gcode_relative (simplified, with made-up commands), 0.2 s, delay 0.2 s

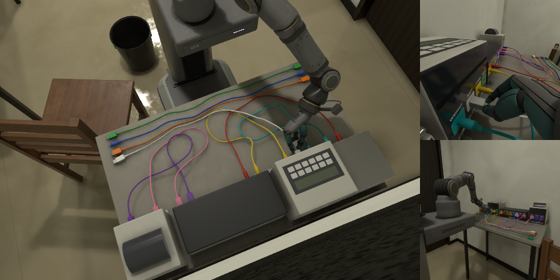R 606 118 55, 66 -6 -75, -9 -100 0, 0, tips 10 37 103, 13 52 106, 6 37 53. Base. Camera 815 -197 974, -34 8 -94, 37 93 -5

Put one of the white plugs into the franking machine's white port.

G91 G1 X-6.5 Y-5.5 Z5.9 A0.0 B0.4 C-0.4 S5.3
M100 (thumb) -0.1 -8.5 1.6
M100 (index) -0.8 6.6 1.1
M100 (middle) -1.0 -0.2 4.4
M100 (base) 0.4 0.0 0.0
